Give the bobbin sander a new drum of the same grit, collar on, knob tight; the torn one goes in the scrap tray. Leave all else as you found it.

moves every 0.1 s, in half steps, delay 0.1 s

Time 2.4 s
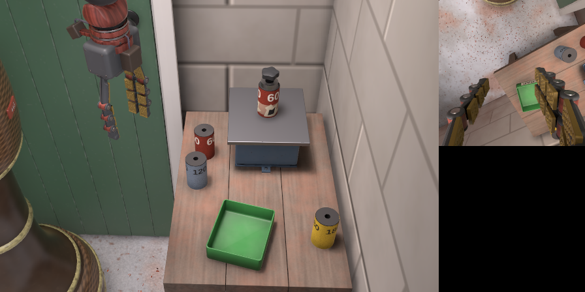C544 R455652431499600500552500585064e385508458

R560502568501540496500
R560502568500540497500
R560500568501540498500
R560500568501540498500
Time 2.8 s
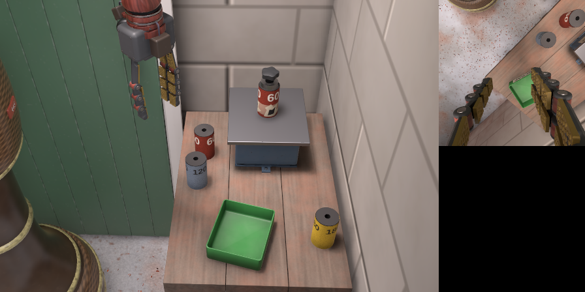C544 R468653444500600500573501568058e392512463

R558502567501540498500
R558502567501540498500
R560502568501540498500
R560502568501540498500
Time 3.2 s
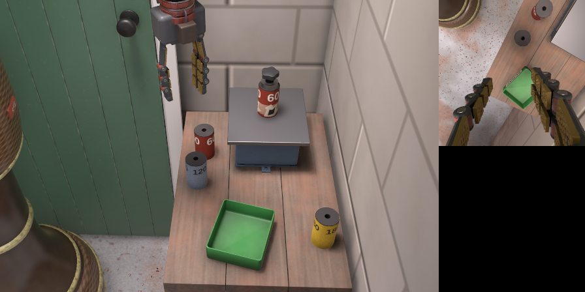C544 R481654458499600500590501544058e400516469

R558504567501540498500
R560502565501540498500
R560502565501538498500
R558504567500538497500
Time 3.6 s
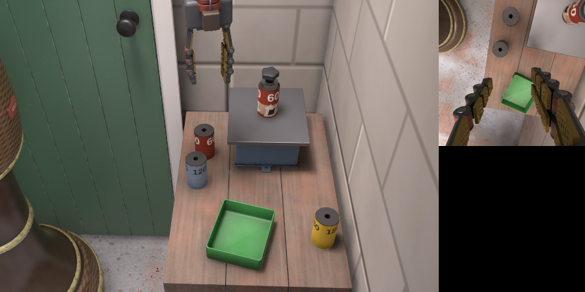C544 R494655471499600500599501517058e408523475

R558504567500540497500
R558504567501540498500
R560504565503540497500
R560506565503540497500
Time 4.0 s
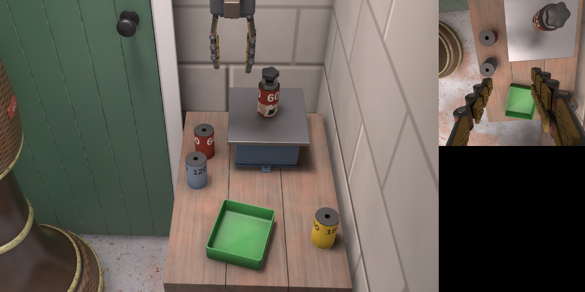C544 R507656485499600499599501489058e416531482

R560506565501540498500
R558508564501540498500
R557510563501538498500
R555512562501538498500
